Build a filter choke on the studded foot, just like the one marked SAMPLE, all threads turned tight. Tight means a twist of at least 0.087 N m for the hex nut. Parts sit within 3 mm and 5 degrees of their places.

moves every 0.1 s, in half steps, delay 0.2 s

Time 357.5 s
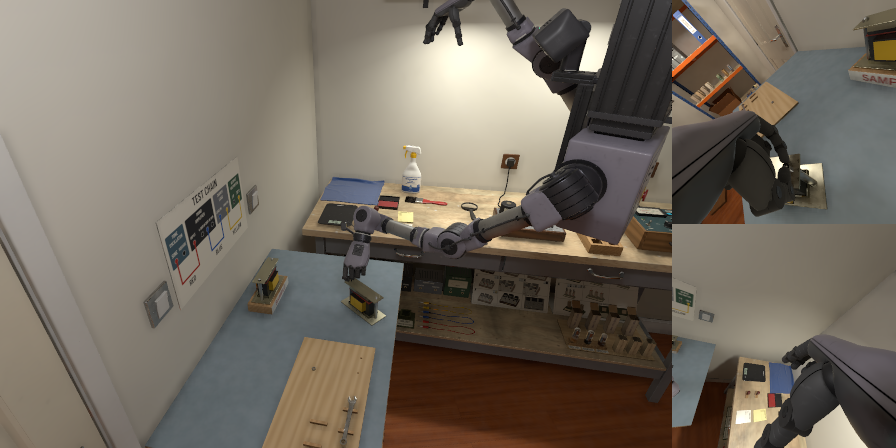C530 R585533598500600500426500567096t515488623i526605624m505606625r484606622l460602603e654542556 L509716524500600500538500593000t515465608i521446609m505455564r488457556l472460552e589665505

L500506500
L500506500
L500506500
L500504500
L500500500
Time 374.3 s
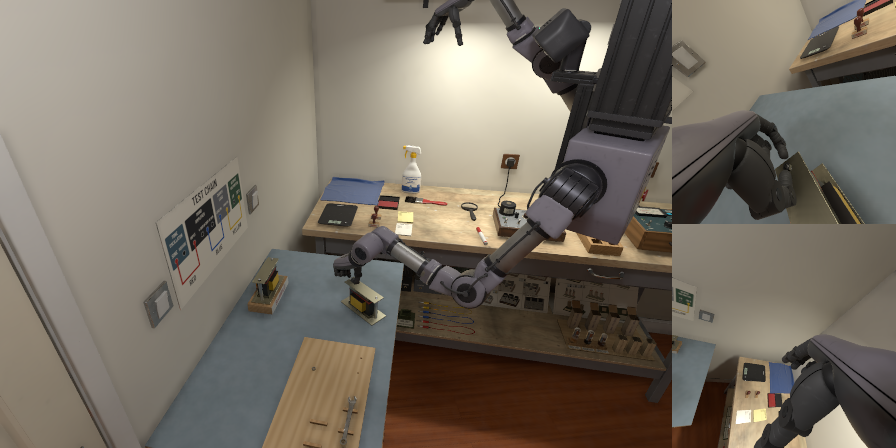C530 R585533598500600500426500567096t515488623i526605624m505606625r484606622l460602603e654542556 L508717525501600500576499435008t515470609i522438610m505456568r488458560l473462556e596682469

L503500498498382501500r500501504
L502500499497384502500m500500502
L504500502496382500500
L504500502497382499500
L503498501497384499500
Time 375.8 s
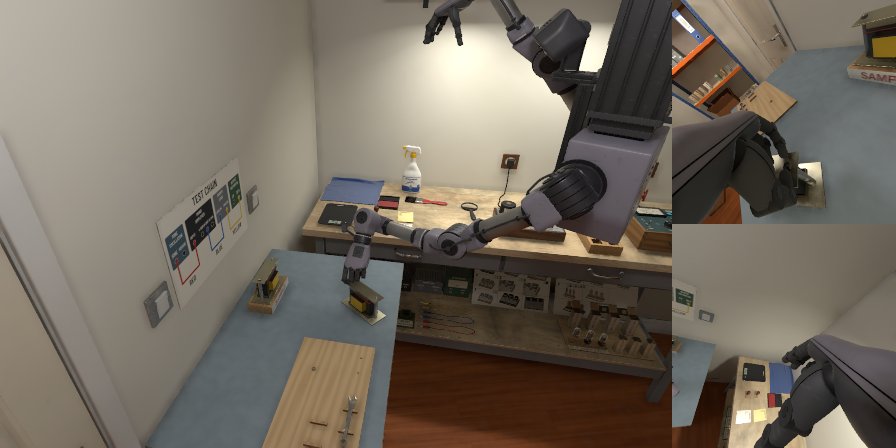C530 R585533598500600500426500567096t515488623i526605624m505606625r484606622l460602603e654542556 L510717524500600500539500592003t515467609i522441610m505456574r489460566l473462559e589666505

L500500500500510500500t500502499i499506499
L500500500500520500500t500501499i500501499
L500502500500536500500t501496498i500504497m500500499r500500499
L498502501500570500500t501492496i499507494m500500497r500500497l500500498
L497502499500598500500t501489495i499510493
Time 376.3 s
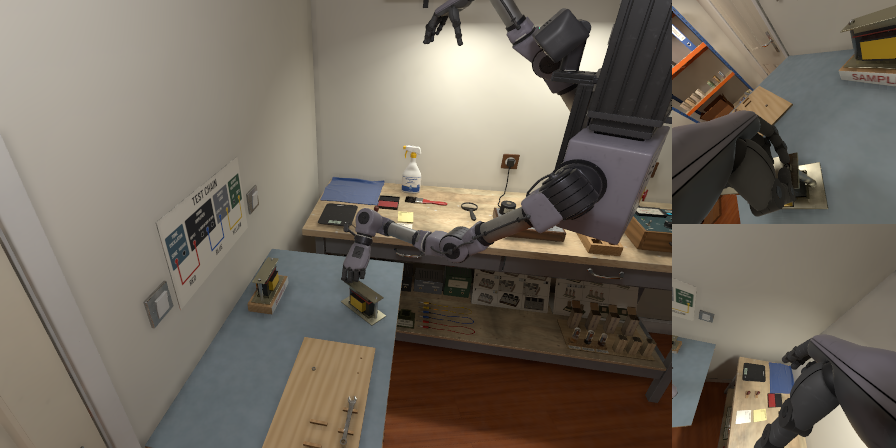C530 R585533598500600500426500567096t515488623i526605624m505606625r484606622l460602603e654542556 L509717524500600500551500586000t515466608i521446610m505456574r489460566l473462559e592670502

L497502499500612500500m500500497r500500497l500500497
L497500499501614502500t503490496i499511494m500500497r500500497
L497500499501616502500m500500497l500500498
L498500501501616502500m500500497r500500497l500500498
L498502501500616500500i499511493m500500497r500499497l500500498
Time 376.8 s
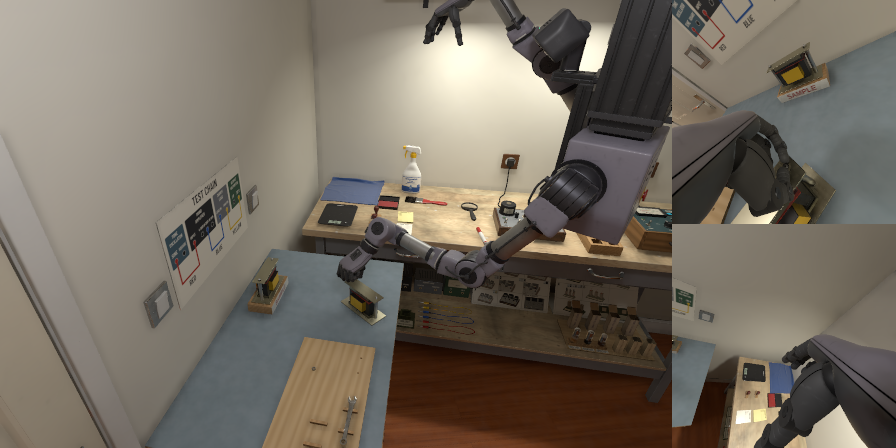C530 R585533598500600500426500567096t515488623i526605624m505606625r484606622l460602603e654542556 L508717524500600500599500513000t514465608i521446610m505456570r489460562l473462556e601683482

L499502503502618499500
L499502503502616499500t503489495m500500497r500499497l500499498
L499502503502614499500
L499502503501616497500
L501502502501616497500m500499498r500499499l500499499
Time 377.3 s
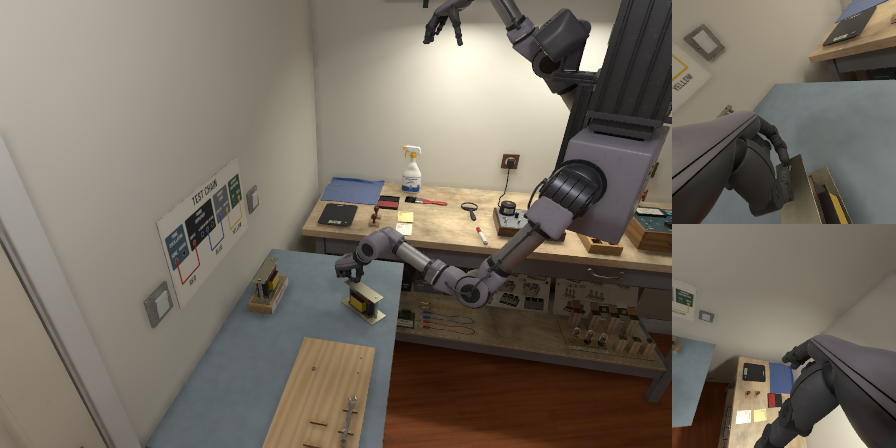C530 R585533598500600500426500567096t515488623i526605624m505606625r484606622l460602603e654542556 L508717525499600499552500415000t514465608i521446610m505456565r488459557l473462553e589679465

L501502502501612497500
L501502502502606499500
L501500502502572499500r500499500l500499499
L501500502501530497500
L500500500
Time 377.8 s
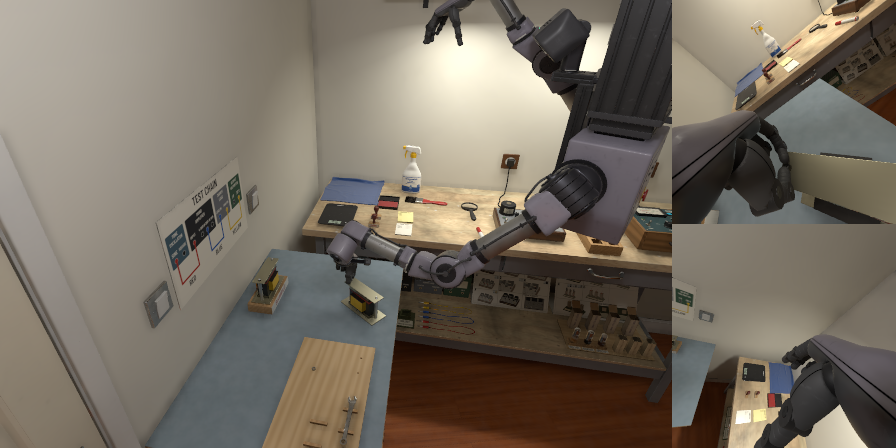C530 R585533598500600500426500567096t515488623i526605624m505606625r484606622l460602603e654542556 L508717526499600500468500405000t515465608i521446610m505455563r488458556l472461552e572662476

hold
Lt501491496i499509495
L500500500500494500500t501497498i500503498
L500500500500488500500t500501500i500499500
L500500500500476500500
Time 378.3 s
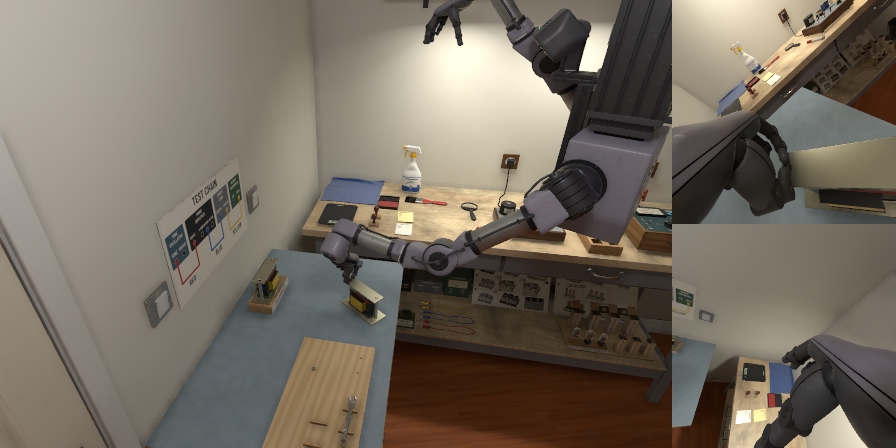C530 R585533598500600500426500567096t515488623i526605624m505606625r484606622l460602603e654542556 L509717526500600500463500407000t515465608i521446610m505455563r488457556l472460551e571661477

L499500498500462500500t500501500i500498500
L498502497500432500500t500502500i500498500
L498502497500402500500t500503500i500495500m500501503r500501503l500501502
L502502496502388499500t500505500i500493500m500501507r500501505l501502505
L502500499503384501500t500503500m500502507r500501505l501502506
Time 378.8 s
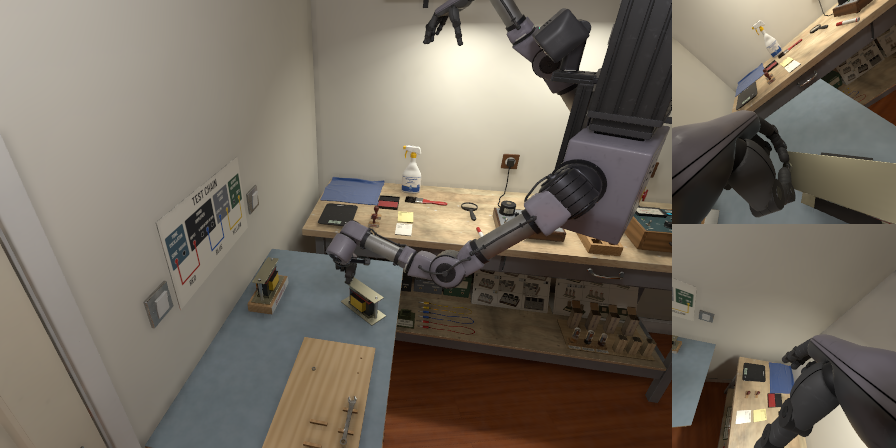C530 R585533598500600500426500567096t515488623i526605624m505606625r484606622l460602603e654542556 L508717525500600499501499400002t515467608i522444610m505455563r488457556l472460551e580672467

L499500498501382502500t500501500m500500506r500501505l500501505
L501500497501384502500m500500505r500501504l500500504
L501500497499384503500r500502504
L503500498498382501500
L503500501498384501500
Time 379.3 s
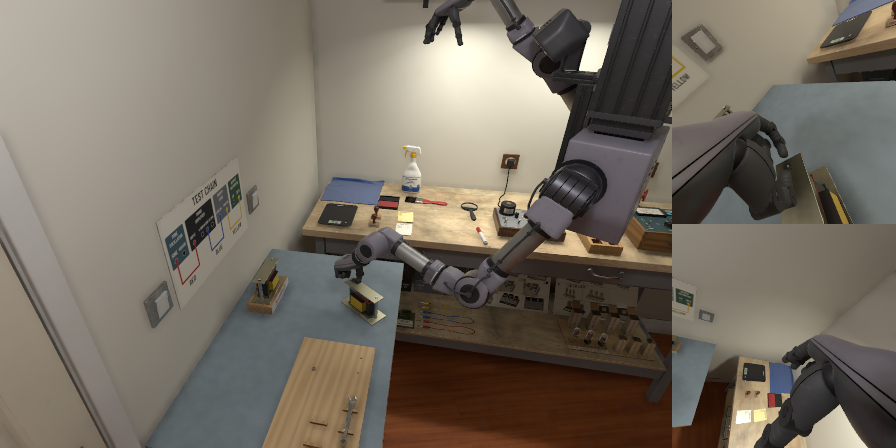C530 R585533598500600500426500567096t515488623i526605624m505606625r484606622l460602603e654542556 L508717524501600501587500451008t515470608i522438610m505457573r489459564l473462558e598683472

L503500501496382500500r500500501
L504500500496382500500
L504500502497382499500
L504500502497384499500
L504498502497386499500
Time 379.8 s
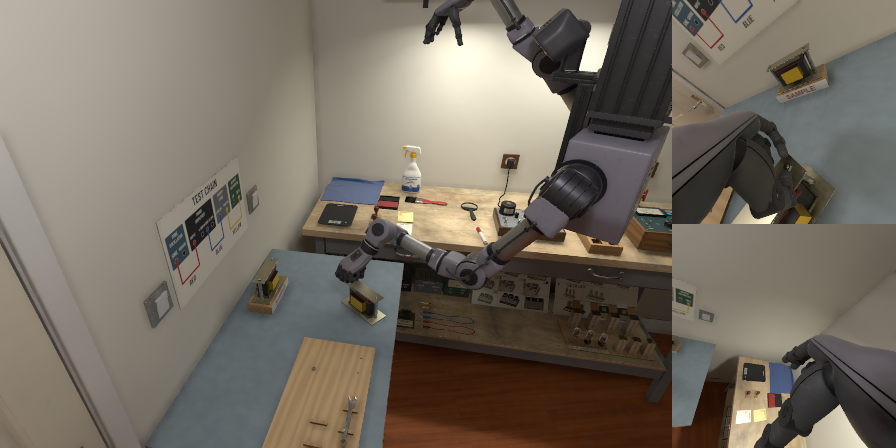C530 R585533598500600500426500567096t515488623i526605624m505606625r484606622l460602603e654542556 L509718524500600502581499559008t515470608i522438610m505457574r489460566l473462559e598677494

L504496500496424500500
hold
hold
L501498502499500498500
hold
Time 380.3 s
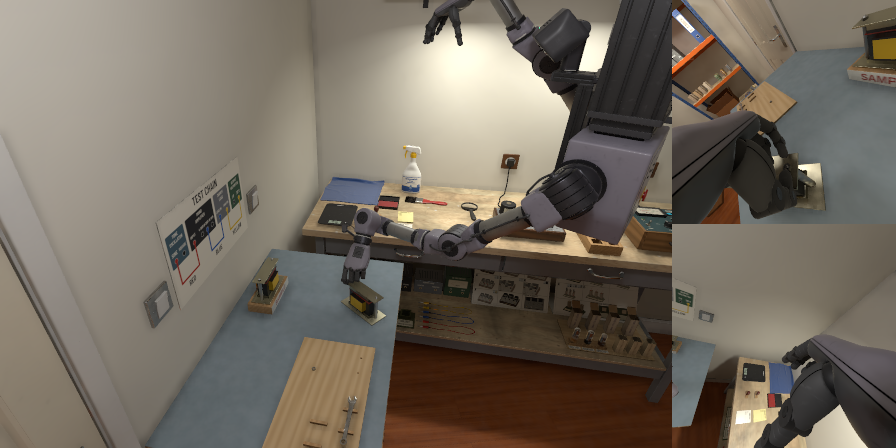C530 R585533598500600500426500567096t515488623i526605624m505606625r484606622l460602603e654542556 L510717524499600500538500592008t515470608i522438610m505457574r489460566l473462559e589666504

Lt500499500i500502500
L500502500500502500500t500495500i499505500
L498502501500504500500i499505500
L498502501500504500500t500496500i499506499
L500502500500504500500t500497500i499506499
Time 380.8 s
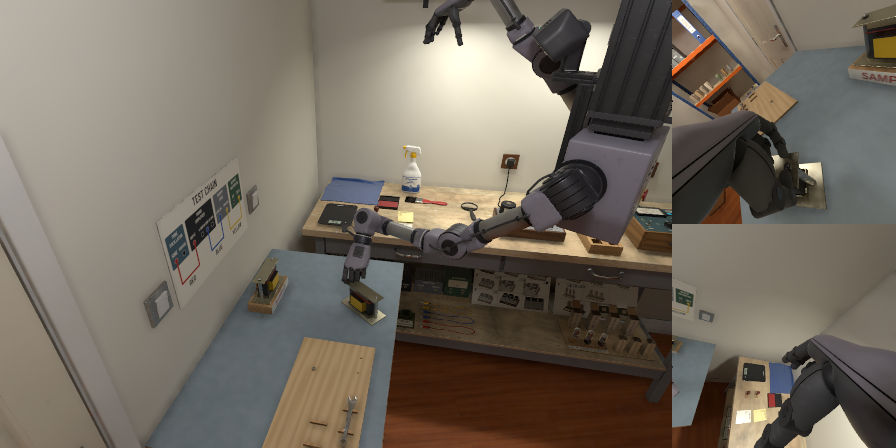C530 R585533598500600500426500567096t515488623i526605624m505606625r484606622l460602603e654542556 L510717524499600500539500592004t515467608i522441610m505457574r489460566l473462559e589665505

L500500500500506500500
L500500500500510500500t500502500i500502500
L500502500500520500500t501498498i500503498r500500499
L500502500500536500500t501493496i499507495m500500497r500500497l500500498
L498502501502566499500t501490495i499509494
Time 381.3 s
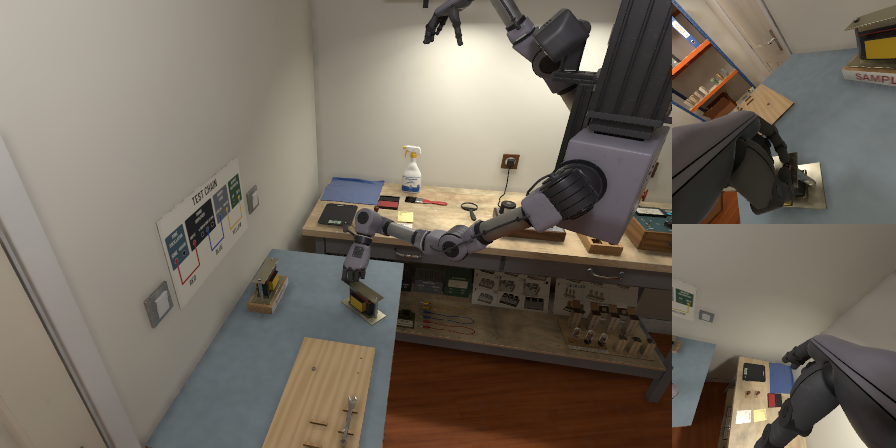C530 R585533598500600500426500567096t515488623i526605624m505606625r484606622l460602603e654542556 L509717524499600500545501589000t515465609i521446610m505457574r489460566l473462559e591668503

L497502499502594499500m500500497r500500497l500500497
L497500499500612500500t502489495i499511494m500500497r500500497
L497500499498618501500t503489495m500500497l500500498
L498500501501616502500m500500497r500500497l500500498
L498502501501618502500m500500497r500500497l500500498
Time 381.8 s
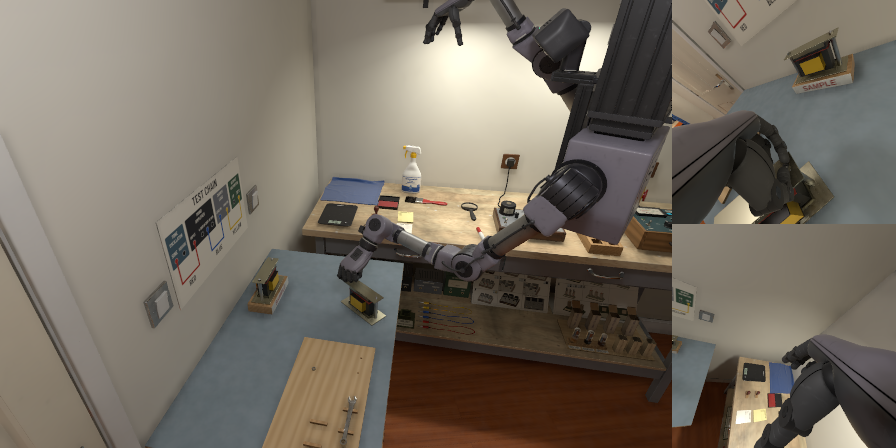C530 R585533598500600500426500567096t515488623i526605624m505606625r484606622l460602603e654542556 L509717524500600500593500536000t514465608i521446610m505457569r489460562l473462556e601681488

L497502502500618500500
L498502504500618500500m500500497r500499497l500499498
L499502503502614499500
L499502503502616499500
L499502503502616499500m500499498r500499499l500499498
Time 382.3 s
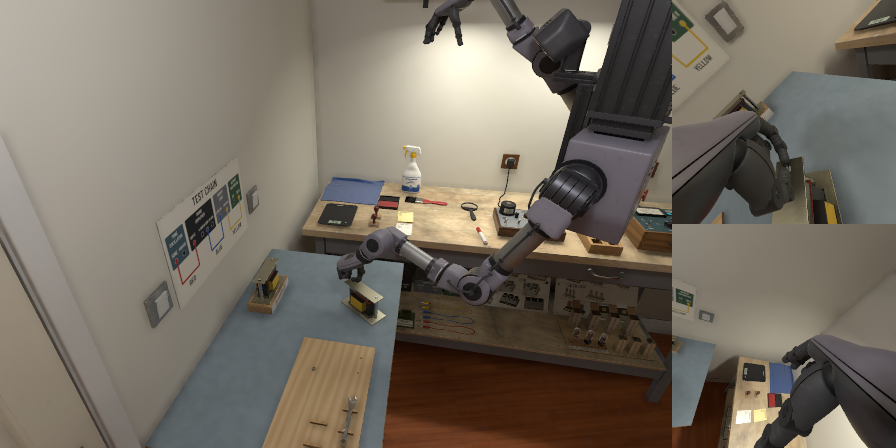C530 R585533598500600500426500567096t515488623i526605624m505606625r484606622l460602603e654542556 L508717525500600499577500436000t514465608i521446610m505457565r488459557l473461553e593681468

L499502503502614499500
L499502503501614497500
L499502503501610497500
L501500502502578499500
L501500502502532499500
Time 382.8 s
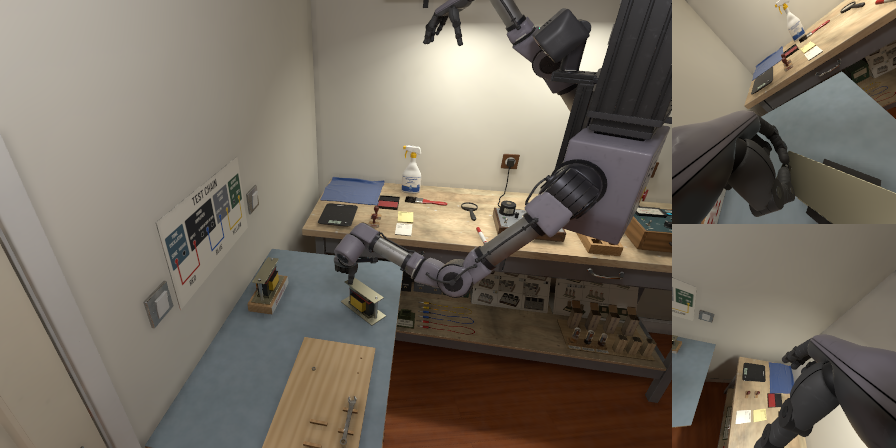C530 R585533598500600500426500567096t515488623i526605624m505606625r484606622l460602603e655542556 L508717526500600499485499401000t515466608i521446610m505456563r488458556l472460551e574665474

L500500500501506497500
hold
hold
L500500500500494500500t501490495i499509494r500499500
L500500500500486500500t501496498i500504498
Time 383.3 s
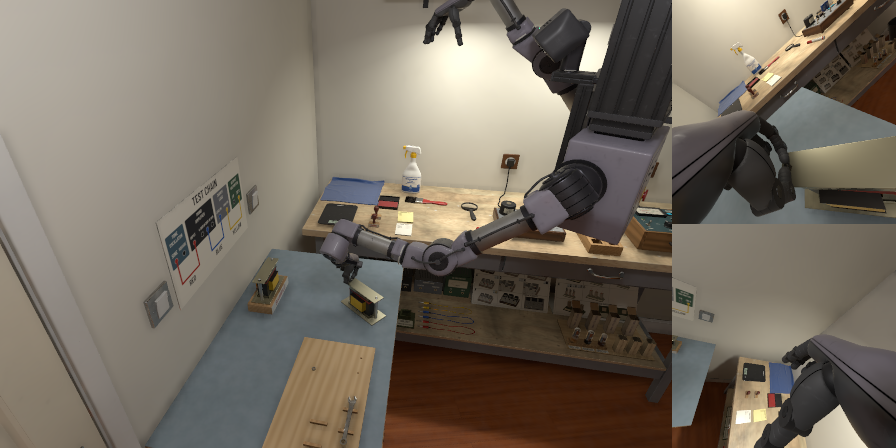C530 R585533598500600500426500567096t515488623i526605624m505606625r484606622l460602603e654542556 L509717526500600500462500407000t516466608i521447610m505456563r488458556l472460551e571661478

L500500500500474500500t500501500i500499500r500501500
L497500499500458500500r500501500
L497502499500428500500t500501500
L498502497500402500500t500502500i500498500m500500501
L502502496500388500500t500505500i501493500m500501505r500501505l500501504
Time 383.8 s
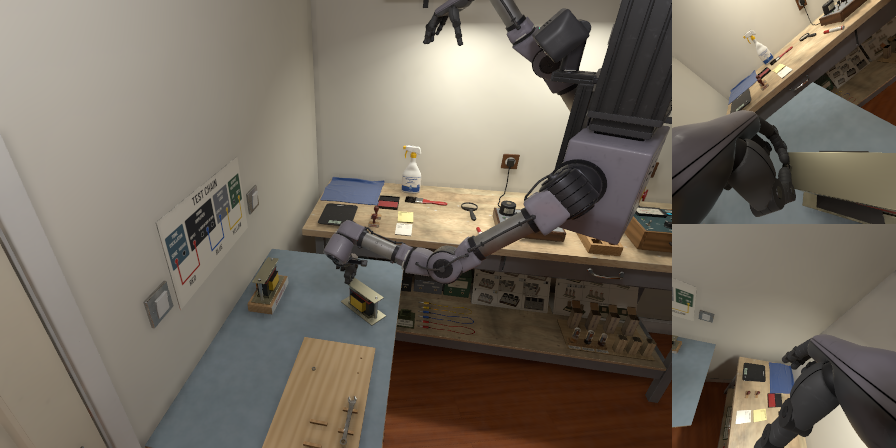C530 R585533598500600500426500567096t515488623i526605624m505606625r484606622l460602603e654542556 L508717526500600500486500401000t516466608i521446610m505456563r488458556l472460551e577669470

L501500497500382500500i501492500m500502507
L501500497501382502500t500502500m500501507r500501505l500501505
L501500497501386502500t500499500m500500506r500500506l500501505
L501502497499384503500t500499500m500499504
L502500499498382501500m500499503
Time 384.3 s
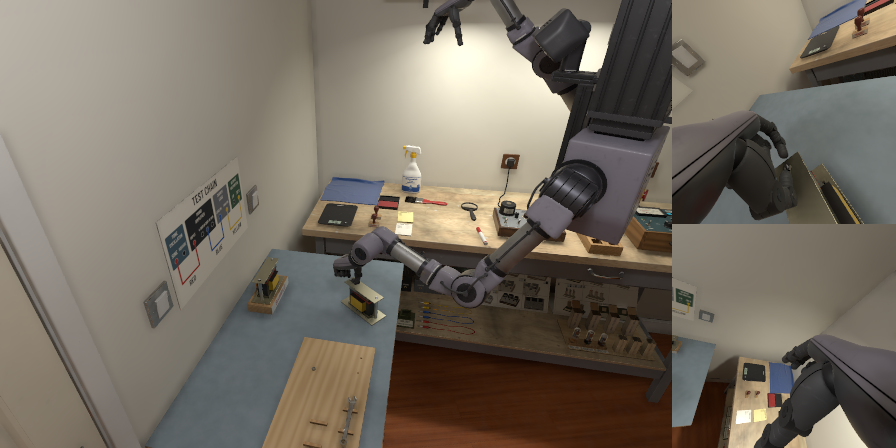C530 R585533598500600500426500567096t515488623i526605624m505606625r484606622l460602603e654542556 L508717525501600501576500435008t516470608i522438610m505457570r489460561l473461556e596682469

L504500500498382501500r500500501l500500501
L504500500496382500500
L504500500496384500500
L503498501496382500500
L504500502497382499500
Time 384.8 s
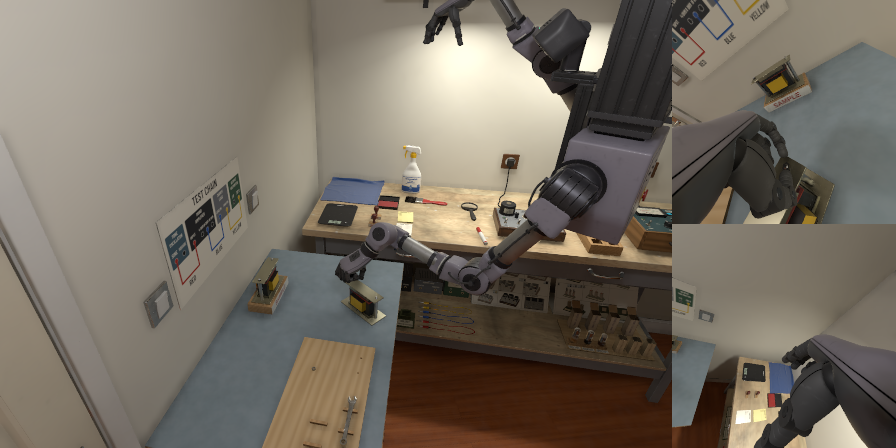C530 R585533598500600500426500567096t515488623i526605624m505606625r484606622l460602603e654542556 L509718524500600501594499533008t516470608i522437610m505456574r489460566l473462559e600679491

L504498502497392499500
L503496501497430499500
hold
L503500498496496498500
hold
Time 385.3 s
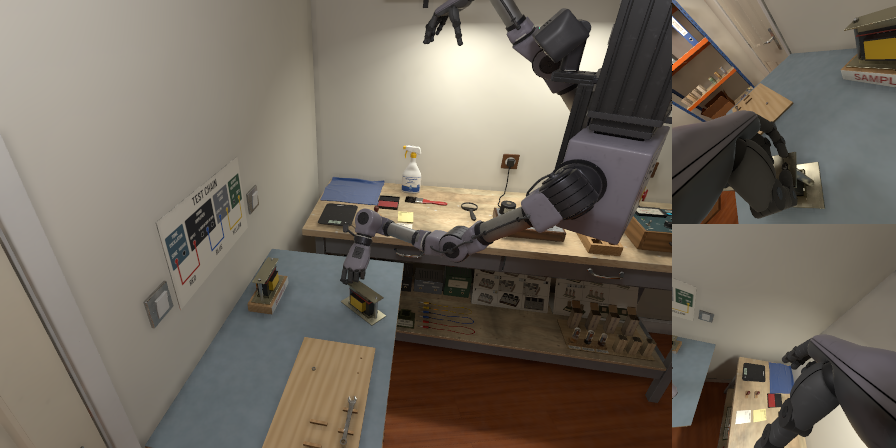C530 R585533598500600500426500567096t515488623i526605624m505606625r484606622l460602603e654542556 L509717524499600501538500592008t516470608i522437610m505456574r489460566l473462559e589665505

hold
L500502500500502500500t500498500i500502500
L500502500500504500500t500495500i500505500
L502502499500506500500i500505500
L500502500500506500500i500505500
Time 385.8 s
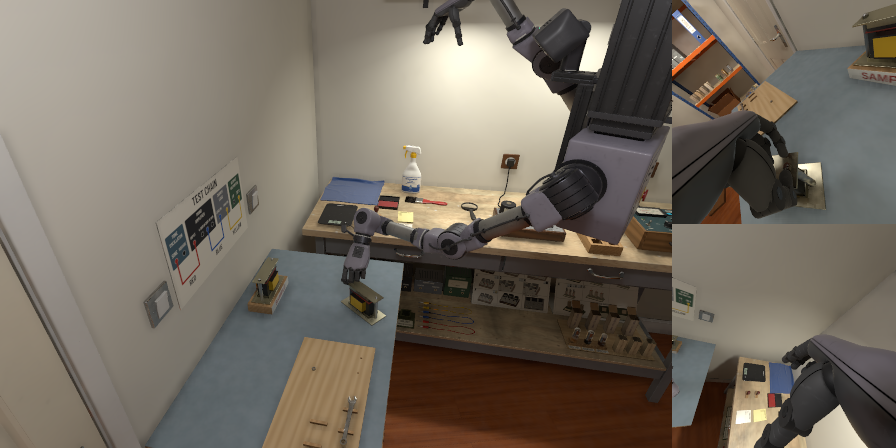C530 R585533598500600500426500567096t515488623i526605624m505606625r484606622l460602603e654542556 L509717524499600500539501592005t516468608i522439610m505456574r489460566l473462559e589665505

L500502500500506500500t500498500i500505500
L500500500500510500500t500503500i500505500
L500500500500520500500t500503500i500506500
L500502500502538499500t500499499i500503498
L498502501502568499500t501495498i500503497m500500498r500500498l500500499
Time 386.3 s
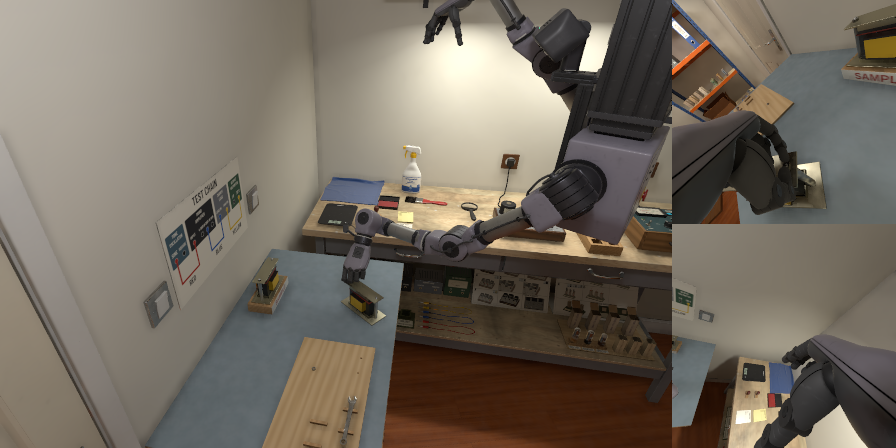C530 R585533598500600500426500567096t515488623i526605624m505606625r484606622l460602603e654542556 L509717524499600500546501589000t516466608i522445610m505456574r489460566l473462559e591668503

L498504501500598500500t501493498i500505496m500500497r500500497l500500498
L498502501500614500500m500500497
L497502499500616500500t501493498i500507497m500500497r500500497l500500498
L498502501501618502500i499508496m500500497l500500498
L498502501501616502500t501492497m500500497r500500497l500500498
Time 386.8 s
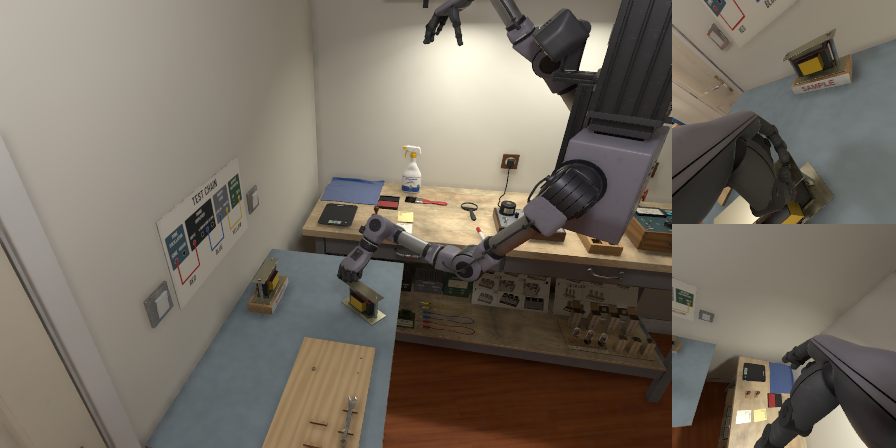C530 R585533598500600500426500567096t515488623i526605624m505606625r484606622l460602603e654542556 L509718524501600500594499533000t515466608i522445610m505456571r489460563l473462557e601681487

L498502501500616500500i499509495m500500497r500499498l500500498
L498502501500616500500t502490496m500500497r500499498l500499498
L498502501502616499500i499510494r500499498l500499498
L499502503502616499500t503489495m500499498r500499498l500499498
L499502503502618499500
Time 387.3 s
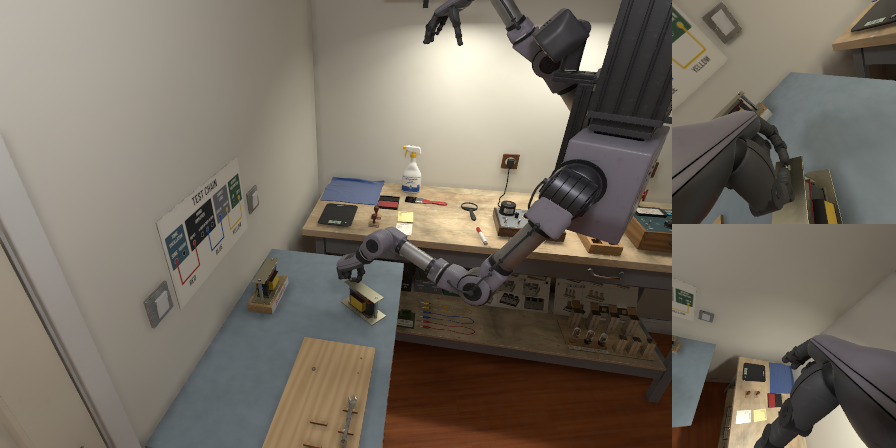C530 R585533598500600500426500567096t515488623i526605624m505606625r484606622l460602603e654542556 L508718525500600499577500436000t514466608i521446610m505456566r488459559l473462554e593681468

L501502502502618499500t504488494i499510493m500499498r500499498l500499498
L501502502501614497500
L501502502501606497500
L501500502502572496500
L501500502502532496500
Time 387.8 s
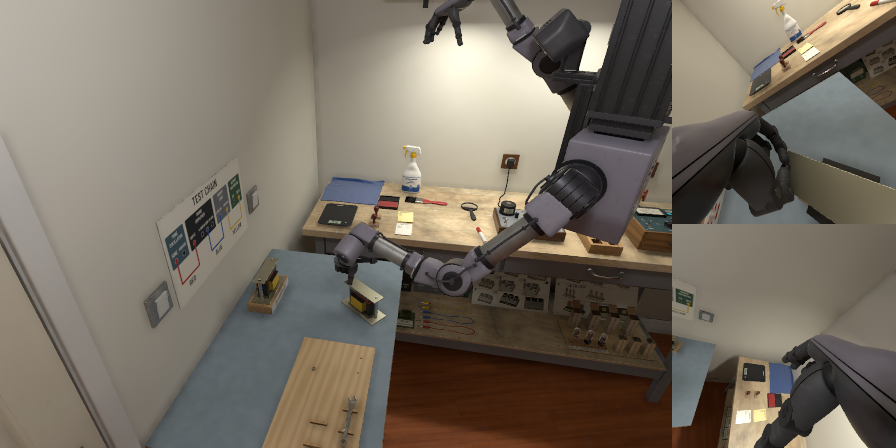C530 R585533598500600500426500567096t515488623i526605624m505606625r484606622l460602603e654542556 L508718526499600499484499401000t515465608i521446609m505455564r488457556l472460552e574665474

hold
L500500500500500500500
hold
hold
L500500500500494500500t502490495i499508495m500500499
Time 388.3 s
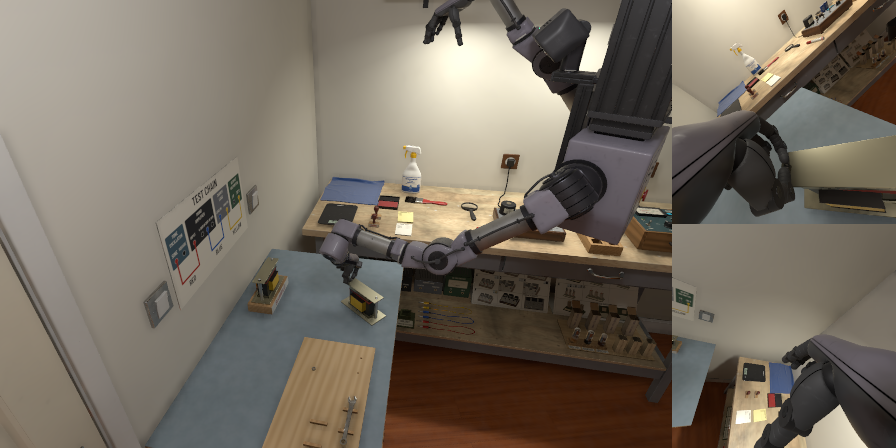C530 R585533597500600500426500567096t515488623i526605624m505606625r484606622l460602603e654542556 L509718526500600500462500408000t515465608i521446610m505455564r488457556l472460551e571661478

L500500500500486500500t501496498i500503498
L500500500500474500500t500501500i500499500m500500501
L499500498500458500500m500500501
L499502498500428500500t500502500
L498502497500400500500i500498500
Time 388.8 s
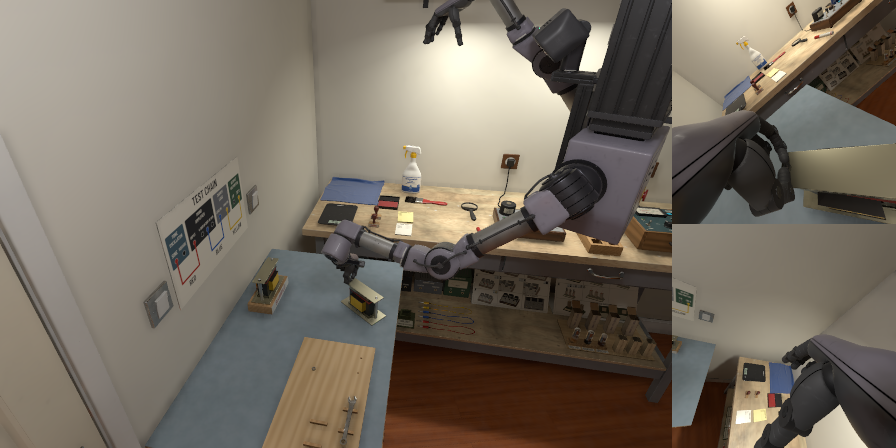C530 R585533598500600500426500567096t515488623i526605624m505606625r484606622l460602603e654542556 L508717526500600500475500403000t515466608i521446609m505455563r488457556l472460551e574666473

L501502497500386500500t500503500i500497500
L501500497501384502500t501504500i501492500m500501504r500501504l500501503
L501500497501384502500t501503500i501493500m500501507r500501505l500501504
L501502497501384502500t500501500i500496500m500501508r500501505l500501505
L501500497498382501500t500499500r500501505l500501505
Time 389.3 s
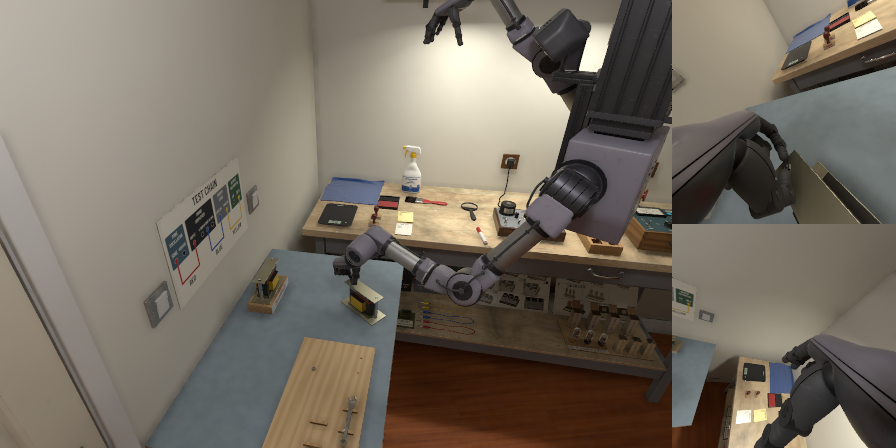C530 R585533598500600500426500567096t515488623i526605624m505606625r484606622l460602603e654542556 L508718525501600500561500421007t515470608i522440610m505456566r488458558l472461553e593681467

L502500499498382501500m500500504r500501504
L502500499498384501500r500501504
L504500500497384502500l500501501
L504500500496382500500
L504500502497384499500
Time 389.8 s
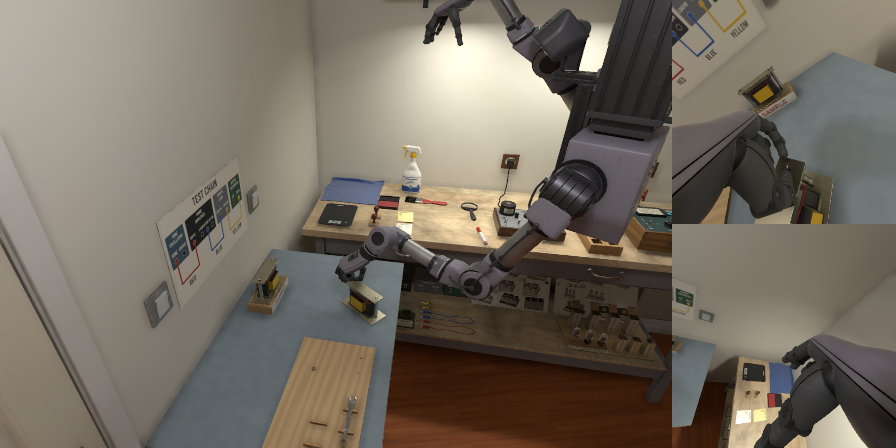C530 R585533598500600500426500567096t515488623i526605624m505606625r484606622l460602603e654542556 L509718524501600502599499514007t516469608i522438610m505456574r489460565l473462559e601682486

L503498501497384499500
L504498502497392499500
L503496501495430499500
L503496501496470498500
hold
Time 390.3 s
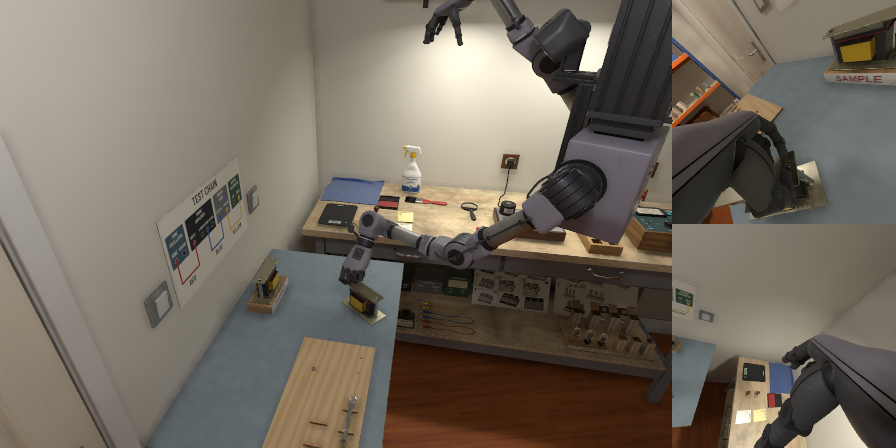C530 R585533598500600500426500567096t515488623i526605624m505606625r484606622l460602603e654542556 L509718524499600501543499590007t516469608i522438610m505456574r489460566l473463559e590666504

hold
L499502498500504500500t500499500i500502500
Lt500495500i500505500
L501502497500504500500
L498500501500506500500i500505500
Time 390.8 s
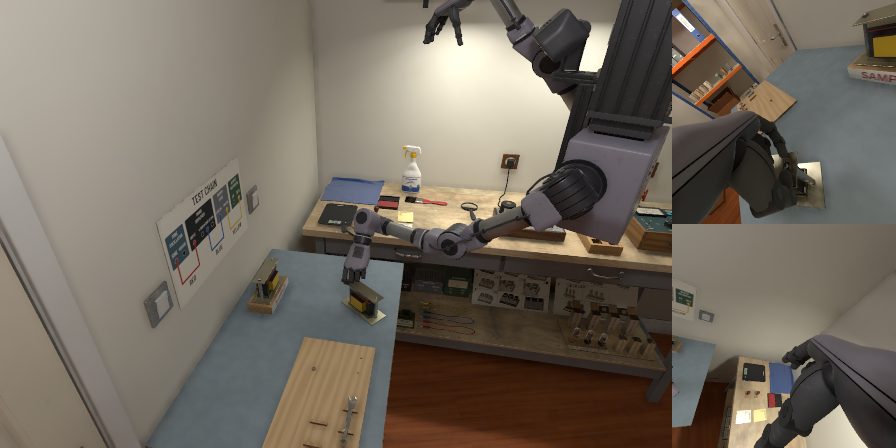C530 R585533598500600500426500567096t515488623i526605624m505606625r484606622l460602603e654542556 L509718524499600500539500592006t516469608i522439610m505456574r489460566l473463559e589666504

L500500500500508500500t500502500i500505500
L500500500500510500500i499505500
L499500498500520500500i499505500
L500500500500538500500t500497499i500502498
L500502500500568500500t501495498i500503497m500500498r500500498l500499499
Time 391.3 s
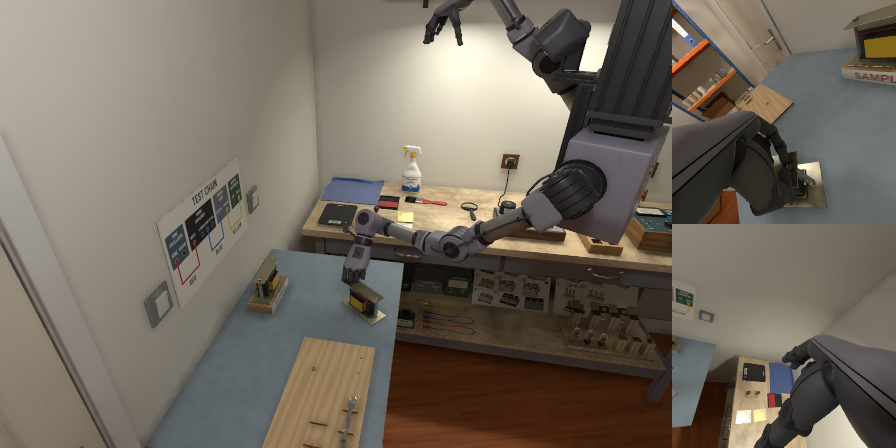C530 R585533598500600500426500567096t515488623i526605624m505606625r484606622l460602603e654542556 L509718524500600500545500589001t515467608i521446610m505456574r489460566l473463559e591668503

L498504501500598500500t501493498i500504497m500500497r500500497l500499498
L497502499500612500500i500506497m500500497
L498502501500616500500t501493498i500507497m500500497r500500497l500500498
L498502501501616502500m500500497r500500497l500500498
L498502501501618502500t501492497i499508496m500500497l500500498
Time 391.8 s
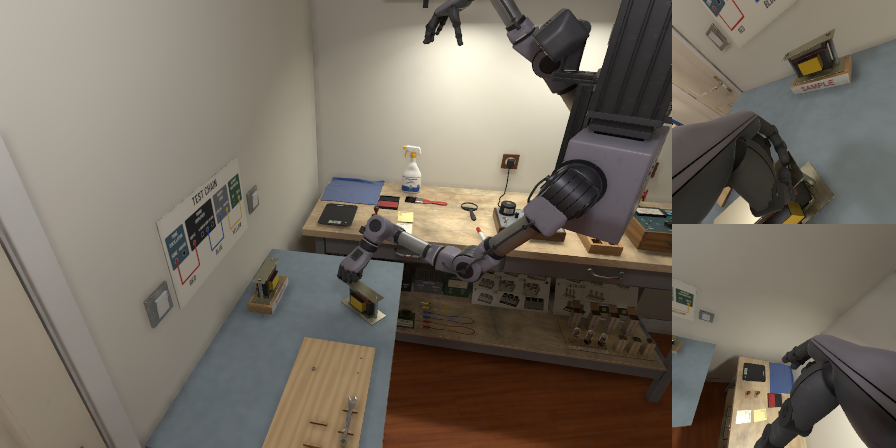C530 R585533598500600500426500567096t515488623i526605624m505606625r484606622l460602603e654542556 L508718524501600500597499524000t515466608i522446610m505456571r489460563l473462557e601681487

L498502501500618500500i499509495m500500497r500499498l500500498
L499502503500616500500t502491496m500500497r500499498l500500498
L499502503502616499500
L499502503502616499500t503490495i499510494m500500498r500499498l500499498
L501502502502616499500t504489495m500499498r500499498
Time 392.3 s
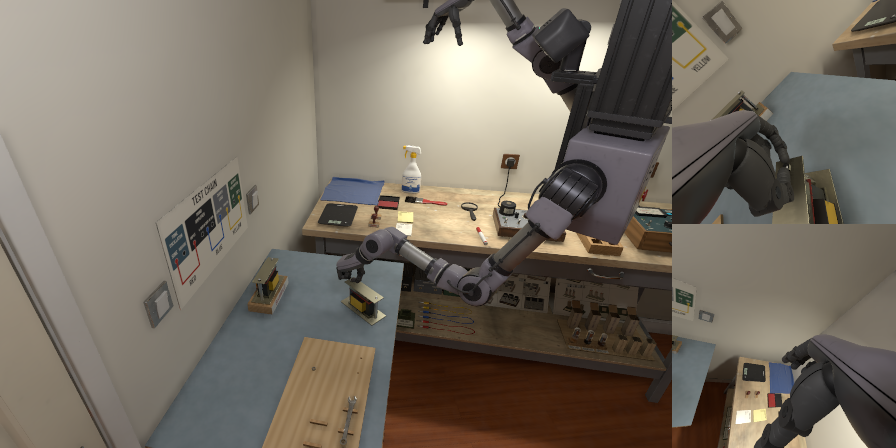C530 R585533598500600500426500567096t515488623i526605624m505606625r484606622l460602603e654542556 L508718525500600499576500435000t514465608i521446610m505456566r488459559l473462554e593681467

L501502502502614499500t504488494i499511493m500499498r500499498l500499498
L500502500501612497500
L500502500501608497500
L503500501502572499500i499510494m500500499r500499499l500499499
L502500499
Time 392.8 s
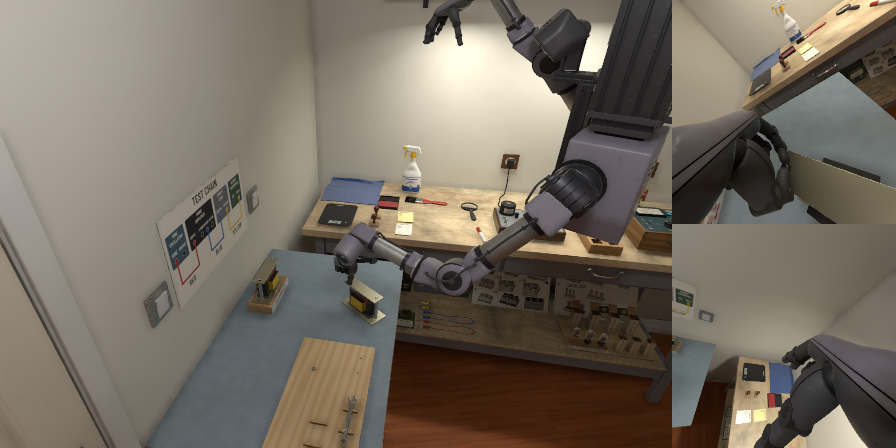C530 R585533598500600500426500567096t515488623i526605624m505606625r484606622l460602603e654542556 L508718526499600499475499403000t515465608i521446610m505455564r488458557l472461552e574665474

L502502499501506497500
Lt503489495
Lt503488494
Lt502490496i499509495
L501502497500494500500t501496498i500503498
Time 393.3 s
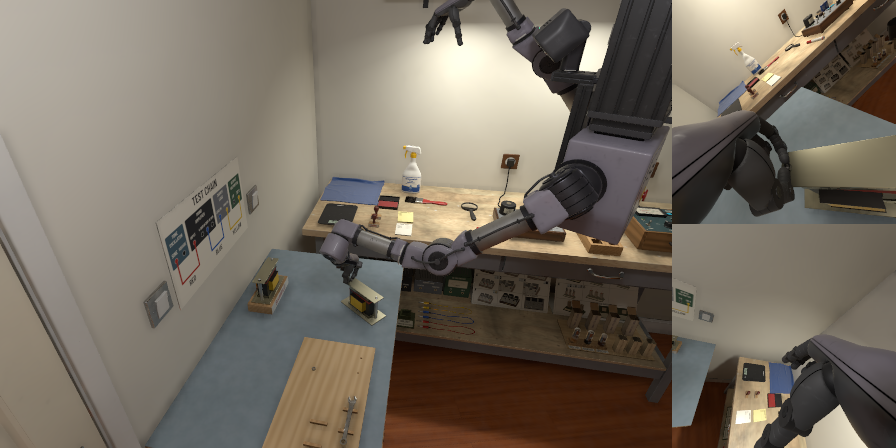C530 R585533598500600500426500567096t515488623i526605624m505606625r484606622l460602603e654542556 L508718526500600500462501408000t515465608i521447610m505455563r488457556l472460551e571660478

L502502499500488500500t500501500i500499500
L499502498500476500500
L499502498500460500500t500502500i500499500
L498500497500432500500t500502500i500498500
L498500497500402500500t500503500i500497500
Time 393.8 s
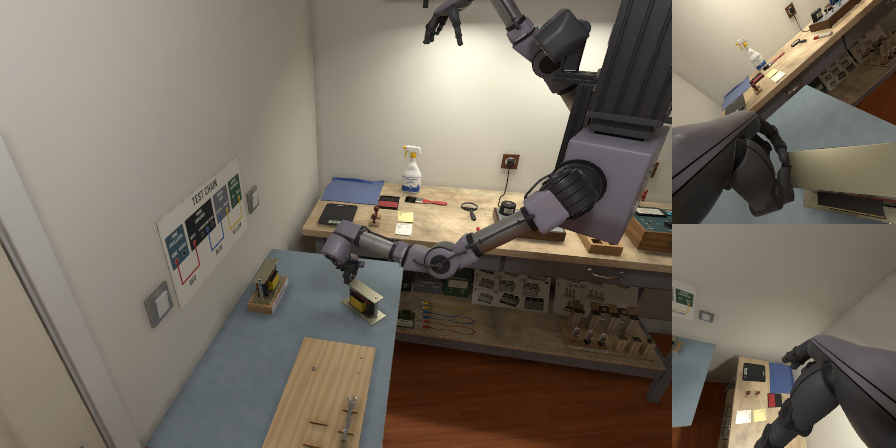C530 R585533598500600500426500567096t515488623i526605624m505606625r484606622l460602603e654542556 L508718526500600500474500403001t515466608i522446610m505455563r488457556l472460551e574665473

L501502497500388500500t501505500i501492500m500501503r500501502l500501502
L502502499501384502500t501503500i501492500m500501507r500501505l500501504
L499500498501382502500t501501500i501495500m500502507r500501505l500501504
L501498497501384502500t500499500i500499500m500500506r500501505l500501505
L501498497499382503500i500501500m500500505r500501504l500501504
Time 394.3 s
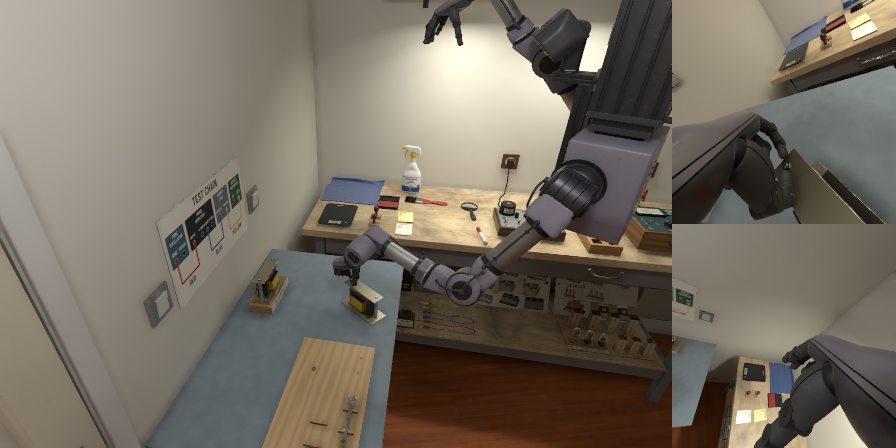C530 R585533598500600500426500567096t515488623i526605624m505606625r484606622l460602603e654542556 L508718525501600500559499419009t515471608i522437610m505456568r488458559l473461554e592680466

L502500499498382501500r500502504l500501504
L503500501498382501500
L503498501497382502500r500501502
L504500502496384500500
L504498502497382499500
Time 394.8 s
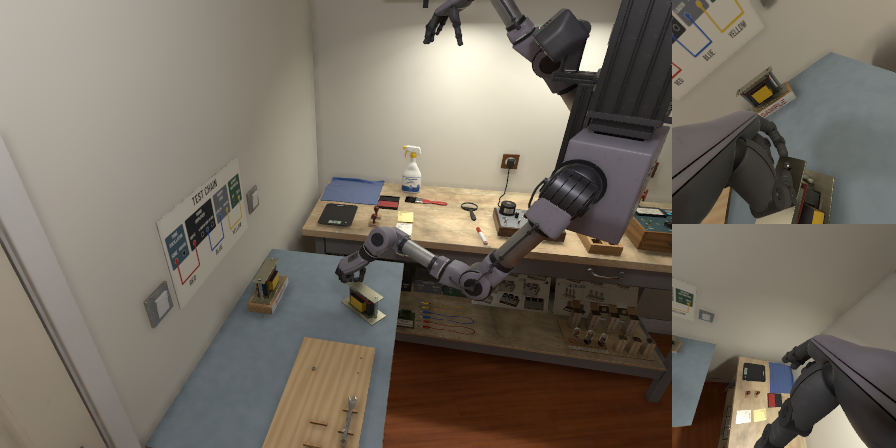C530 R585533598500600500426500567096t515488623i526605624m505606625r484606622l460602603e654542556 L509718524500600502598499521008t515470608i522437610m505457574r489460565l473462559e601682485

L504498502497382499500
L504498502496386500500
L503496501496424500500
hold
hold
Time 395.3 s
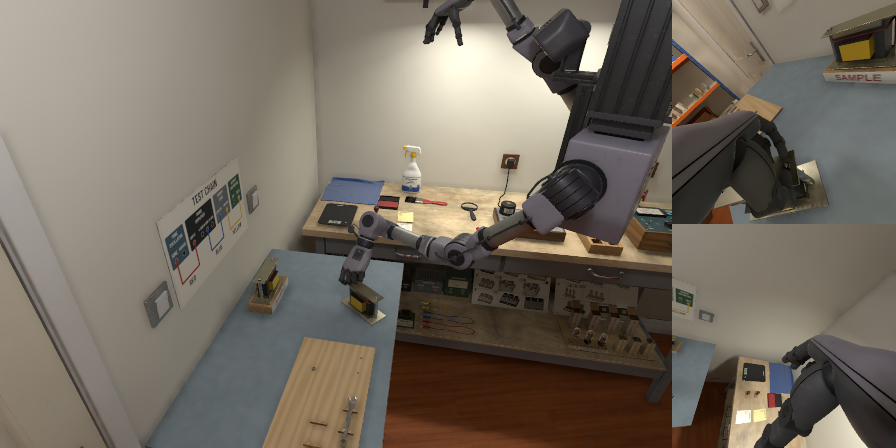C530 R585533598500600500426500567096t515488623i526605624m505606625r484606622l460602603e654542556 L509718524499600501543500590008t515469608i522438610m505457574r489460566l473462559e590666504

L500498500499500498500
Lt500499500i500502500
L499500503t500496500i499505500
L499500503500504500500
L499498503500506500500t500496500i499505500
